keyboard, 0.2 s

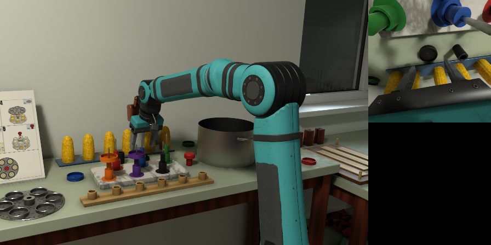R -141 445 1409, -19 94 29, -83 0 -55, 70. Camera 505, 1 24 97, 100 -3 0

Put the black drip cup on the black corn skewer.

> f11
